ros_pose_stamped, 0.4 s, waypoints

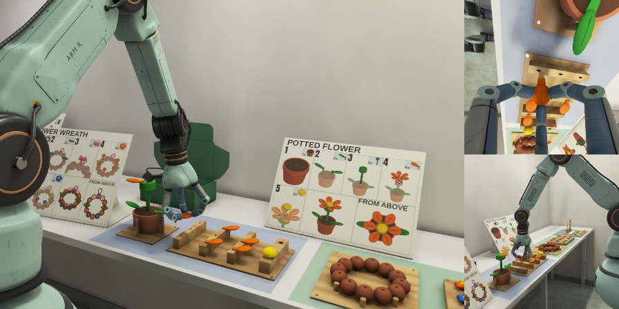R 472 3 87, 10 -13 -99, 94 -30 13, 27, tips 0 -21 132, 18 10 133, -21 11 133. Base. Camera -310 -501 457, 88 42 -21, 44 -90 3
pose: {position: {x: 0.4720, y: 0.0030, z: 0.0867}, orientation: {x: 0.806, y: 0.586, z: 0.000, w: 0.083}}
gripper: {position: 0.0274}
thumb: {thumb_x: 0.0000, thumb_y: -0.0213, thumb_z: 0.1324}
index: {index_x: 0.0176, index_y: 0.0097, index_z: 0.1326}
middle: {middle_x: -0.0207, middle_y: 0.0113, middle_z: 0.1328}
base: {forward: 0.0000, left: 0.0000, turn_left: 0.000}

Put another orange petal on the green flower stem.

pose: {position: {x: 0.4961, y: 0.0618, z: 0.1471}, orientation: {x: 0.541, y: 0.829, z: 0.084, w: 0.114}}
gripper: {position: 0.0124}
thumb: {thumb_x: 0.0000, thumb_y: -0.0153, thumb_z: 0.1284}
index: {index_x: 0.0081, index_y: 0.0047, index_z: 0.1271}
middle: {middle_x: -0.0107, middle_y: 0.0063, middle_z: 0.1274}
base: {forward: -0.0001, left: 0.0000, turn_left: 0.000}
